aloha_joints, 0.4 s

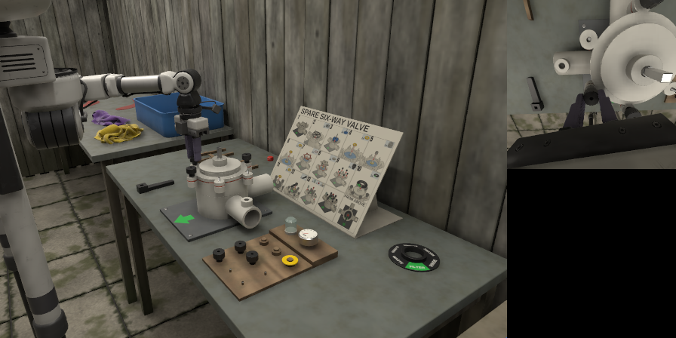R joints -74 91 85 126 86 93 124, 619 72 927, 0 0 -100, 6 -100 0, 25. Torso joints 637. Base. Camera 50 -892 1310, 60 72 -37, 76 -65 -3
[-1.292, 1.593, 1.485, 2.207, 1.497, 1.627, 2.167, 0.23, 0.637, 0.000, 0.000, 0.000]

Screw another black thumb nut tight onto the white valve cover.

[-1.290, 1.578, 1.469, 2.204, 1.498, 1.646, 2.704, 0.36, 0.636, 0.000, 0.000, 0.000]
